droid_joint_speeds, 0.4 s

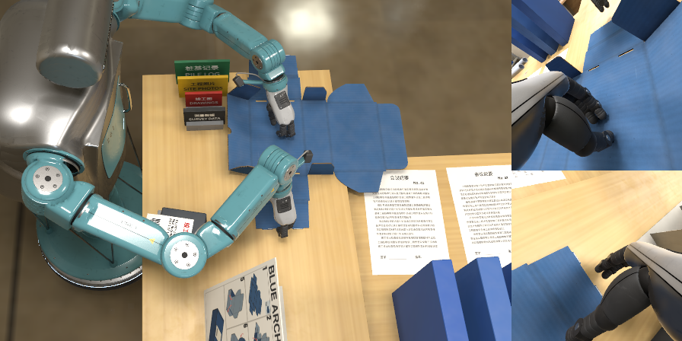R joints 86 22 -74 81 61 -105 120, 568 -125 63, -15 34 -93, 38 -85 -38, 90, tips 15 -6 125, 21 99 126, 4 99 126. L joints 55 33 -45 98 58 -70 -9, 551 128 16, 0 1 -100, -62 79 1, 20, tips 16 -27 123, 21 -61 124, 4 -65 124. Torso joints 228. Base. Camera 478 -662 1453, 2 41 -91, 99 10 6

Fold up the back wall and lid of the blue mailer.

[0.00, -0.01, 0.00, -0.02, 0.00, 0.01, -0.01, 0.07, 0.000, 0.000, 0.000, 0.000, 0.000, 0.000, 0.000, 0.000, 0.000, 0.00, 0.00, 0.00, 0.00, 0.00, 0.00, 0.00, 0.74, 0.000, 0.017, 0.004, 0.000, -0.011, 0.002, 0.000, -0.002, 0.002, 0.000, 0.000, 0.000, 0.000]
